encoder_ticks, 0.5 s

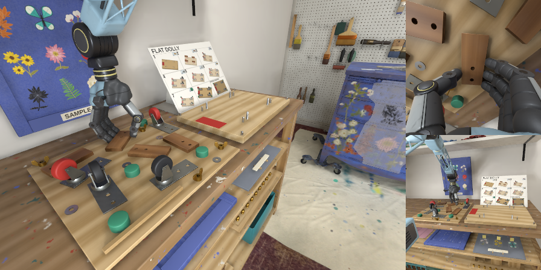R joints 11 55 7 76 -6 50 -31, 868 -64 32, 1 0 -100, 88 48 0, 46, tips 0 -38 176, 30 32 178, 0 32 178, -30 31 178. Torso joints 497. Base. Camera 357 304 321, 42 -77 -48, -89 -46 -4
2173,2675,2133,2908,1976,2612,1693,46,0,-38,176,30,32,178,0,32,178,-30,31,178,497,0,0,2048

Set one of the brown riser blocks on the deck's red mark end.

2173,2669,2133,2908,1976,2618,1692,29,0,-13,169,30,20,175,0,18,175,-30,18,175,497,0,0,2048
